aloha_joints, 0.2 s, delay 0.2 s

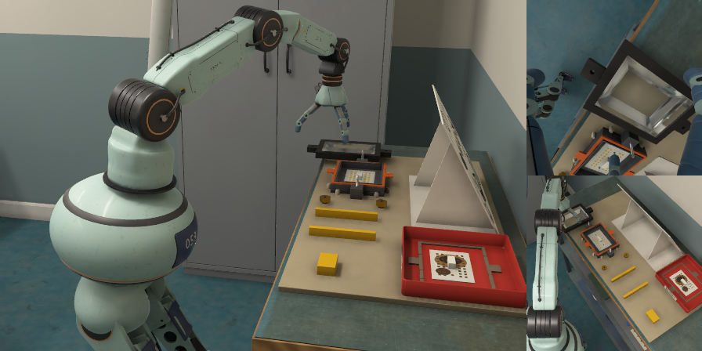R joints -59 57 50 -6 69 58, 332 583 93, 0 0 -100, 100 6 0, 142, tips 0 -97 136, 85 49 136, -85 49 136. Torso joints 287. Base. Camera 509 -1284 617, -19 92 -33, 98 20 1
[-1.037, 0.998, 0.877, -0.112, 1.203, 1.016, 1.00, 0.000, -0.097, 0.136, 0.085, 0.049, 0.136, -0.085, 0.049, 0.136, 0.287, 0.000, 0.000, 0.000]

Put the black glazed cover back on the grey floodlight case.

[-1.055, 1.030, 0.820, -0.110, 1.223, 1.088, 1.00, 0.000, -0.098, 0.135, 0.085, 0.049, 0.136, -0.085, 0.049, 0.136, 0.287, 0.000, 0.000, 0.000]
